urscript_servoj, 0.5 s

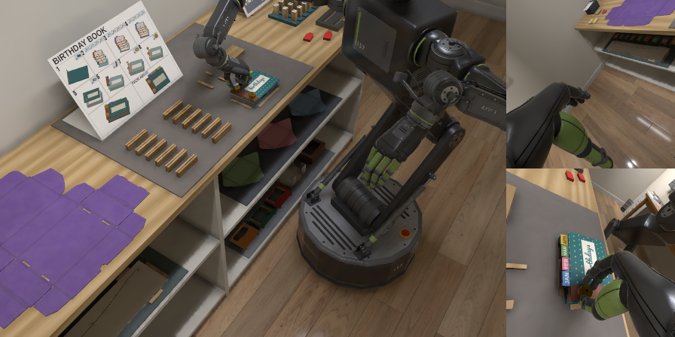R joints 90 54 -109 88 -66 100 39, 381 -331 862, 0 0 -100, -99 13 0, 17, tips 15 31 124, 24 64 125, 6 62 125, -10 41 57, -21 41 52. L joints 89 89 -60 119 85 -83 31, 402 390 1098, 0 0 -100, -100 0 0, 96, tips 15 12 123, 21 -106 124, 4 -106 125, -13 -107 122, -28 -104 102. Torso joints 400. Base. Camera 1096 944 1990, -36 -59 -73, -85 53 -2
servoj([1.5757, 0.9433, -1.9029, 1.5284, -1.1486, 1.7438, 0.6785]) # right
rq_move(211) # right
set_thumb([0.015, 0.031, 0.124]) # right
set_index([0.024, 0.064, 0.125]) # right
set_middle([0.006, 0.062, 0.125]) # right
set_ring([-0.010, 0.041, 0.057]) # right
set_little([-0.021, 0.041, 0.052]) # right
servoj([1.5485, 1.5468, -1.0502, 2.0805, 1.4854, -1.4473, 0.5407]) # left
rq_move(0) # left
set_thumb([0.015, 0.012, 0.123]) # left
set_index([0.021, -0.106, 0.124]) # left
set_middle([0.004, -0.106, 0.125]) # left
set_ring([-0.013, -0.107, 0.122]) # left
set_little([-0.028, -0.104, 0.102]) # left
set_torso([0.400])
set_base([0.000, 0.000, 0.0000])

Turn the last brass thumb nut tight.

servoj([1.5134, 1.2441, -1.8228, 1.6274, -0.9382, 1.2895, 1.4276]) # right
rq_move(251) # right
set_thumb([0.016, 0.042, 0.121]) # right
set_index([0.023, 0.057, 0.123]) # right
set_middle([0.005, 0.057, 0.123]) # right
set_ring([-0.011, 0.042, 0.056]) # right
set_little([-0.021, 0.042, 0.051]) # right
servoj([1.5485, 1.5458, -1.0500, 2.0790, 1.4856, -1.4477, 0.5400]) # left
set_base([0.000, 0.000, 0.0004])
